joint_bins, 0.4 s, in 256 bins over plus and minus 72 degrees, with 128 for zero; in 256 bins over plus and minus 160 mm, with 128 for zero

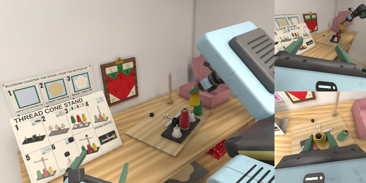R joints 131 49 -79 117 -122 76 60, 611 -188 224, 76 13 -64, 17 -99 0, 42. L joints 21 49 58 122 120 -69 132, 405 425 266, 72 -69 -7, -68 -68 -27, 110. Torso joints 298. Base. Camera 25 543 633, 77 -49 -40, -56 -82 -8

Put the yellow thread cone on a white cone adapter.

122 137 127 136 123 122 128 75 128 128 128 128 128 128 128 255 128 128 128 128
